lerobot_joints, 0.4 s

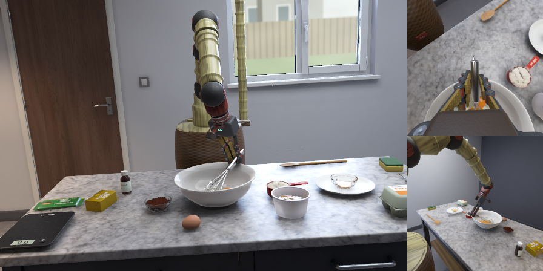R joints -1 32 21 79 17 70 -151, 595 82 1021, -36 26 -90, 60 80 0, 19. Torso joints 296. Camera 1870 -33 1401, -98 0 -22, 2 100 -6
{"j1.pos": -0.6, "j2.pos": 32.1, "j3.pos": 20.9, "j4.pos": 78.9, "j5.pos": 16.7, "j6.pos": 70.2, "j7.pos": -151.3, "grip.pos": 14, "t1.pos": 295.7}

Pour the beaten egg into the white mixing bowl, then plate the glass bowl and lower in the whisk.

{"j1.pos": -0.6, "j2.pos": 32.1, "j3.pos": 20.9, "j4.pos": 78.9, "j5.pos": 16.7, "j6.pos": 70.2, "j7.pos": -151.2, "grip.pos": 33, "t1.pos": 295.6}
